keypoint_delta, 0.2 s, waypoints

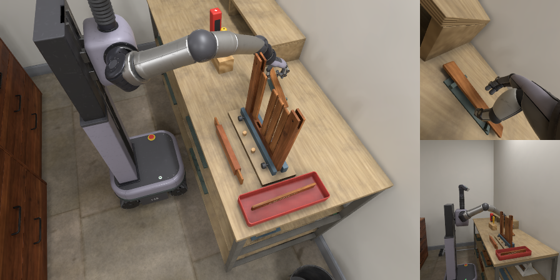R 282 805 846, 5 100 -6, 98 -4 21, 42, tips 13 12 104, 20 66 106, 6 67 105, -8 34 56. Base. Camera 877, 1 84 55, 100 -1 0

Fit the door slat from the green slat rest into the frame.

R524501493485497497495502491t500500500i500500500m500500500r500500500 B500500500
